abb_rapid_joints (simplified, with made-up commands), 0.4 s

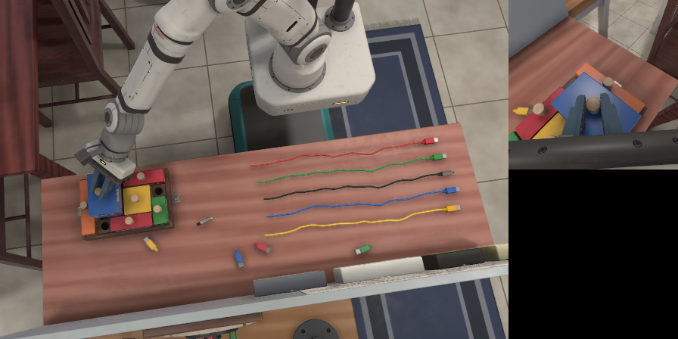R joints 65 23 114 102 14 63, 373 -565 122, 51 -52 -69, -71 -71 1, 18. Torso joints 483. Camera 615 -221 1099, -24 3 -97, 14 99 0
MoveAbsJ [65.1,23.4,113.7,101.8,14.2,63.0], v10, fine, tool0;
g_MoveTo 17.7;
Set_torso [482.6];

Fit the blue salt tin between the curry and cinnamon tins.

MoveAbsJ [65.1,26.1,114.8,115.6,15.4,48.8], v150, fine, tool0;
g_MoveTo 0.2;
